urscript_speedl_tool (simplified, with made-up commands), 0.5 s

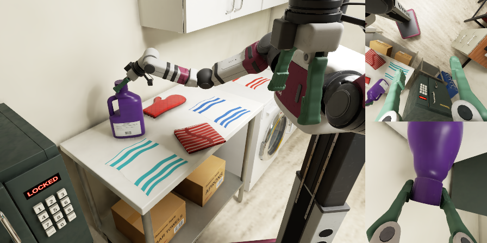R -297 459 1039, -75 64 13, -17 1 -99, 55. L 171 187 355, 0 100 0, 8 0 -100, 100. Camera 727, -1 54 84, 100 2 0

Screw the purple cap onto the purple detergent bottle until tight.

right: speedl(in_tool([0.001, 0.000, -0.001, 0.13, 0.00, 0.10]), a=5)
right: rq_move(149)
left: speedl(in_tool([0.000, 0.000, 0.000, 0.00, 0.00, 0.00]), a=5)
left: rq_move(0)
